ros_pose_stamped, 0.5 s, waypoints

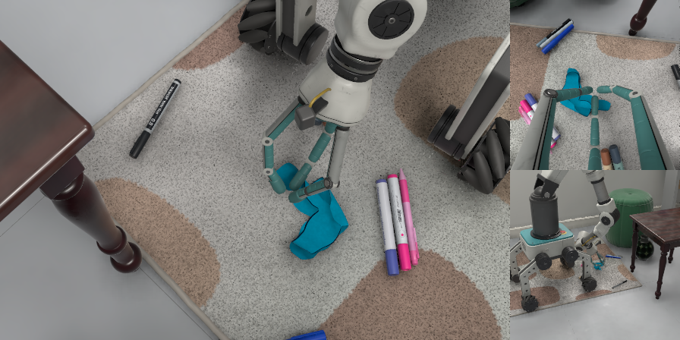R 404 -7 64, 51 -1 -86, -44 -86 -26, 11, tips 0 -12 199, 10 5 200, -11 6 200. Base. Camera 662 149 916, -27 -23 -93, -60 80 -2
pose: {position: {x: 0.4043, y: -0.0065, z: 0.0642}, orientation: {x: -0.929, y: 0.257, z: -0.256, w: 0.068}}
gripper: {position: 0.0109}
thumb: {thumb_x: 0.0000, thumb_y: -0.0117, thumb_z: 0.1994}
index: {index_x: 0.0100, index_y: 0.0054, index_z: 0.1996}
middle: {middle_x: -0.0108, middle_y: 0.0060, middle_z: 0.1996}
base: {forward: 0.0000, left: 0.0000, turn_left: 0.000}

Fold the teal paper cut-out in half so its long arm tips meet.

pose: {position: {x: 0.3923, y: -0.0105, z: 0.0622}, orientation: {x: -0.930, y: 0.257, z: -0.256, w: 0.067}}
gripper: {position: 0.0113}
thumb: {thumb_x: 0.0000, thumb_y: -0.0117, thumb_z: 0.1998}
index: {index_x: 0.0103, index_y: 0.0056, index_z: 0.1997}
middle: {middle_x: -0.0106, middle_y: 0.0058, middle_z: 0.1995}
base: {forward: -0.0002, left: -0.0001, turn_left: 0.000}
